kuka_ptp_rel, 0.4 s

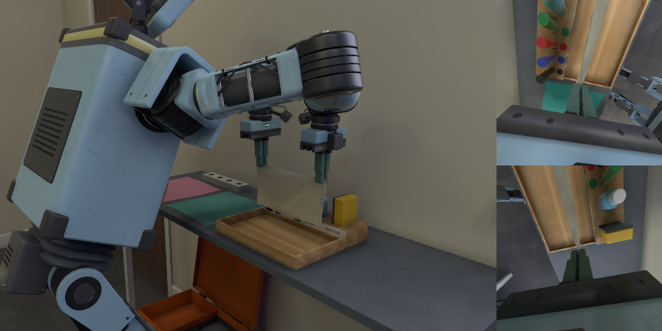R joints -12 107 34 128 -80 78 -44, 372 -361 188, 0 3 -100, 100 0 0, 3. L joints 111 -8 -84 89 -94 95 6, 377 -138 187, 1 -3 -100, -100 0 -1, 3. Torso joints 437. Base. Camera -398 -1015 452, 62 75 -23, 77 -64 0

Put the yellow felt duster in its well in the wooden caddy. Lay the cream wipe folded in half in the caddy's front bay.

R: PTP_REL {A1 -4.62, A2 3.80, A3 -0.24, A4 -3.50, A5 -0.51, A6 -5.00, A7 -1.06}
R: GRIP(5.3)
L: PTP_REL {A1 -1.61, A2 0.28, A3 -1.73, A4 -2.60, A5 -1.69, A6 -1.81, A7 -2.91}
L: GRIP(5.7)
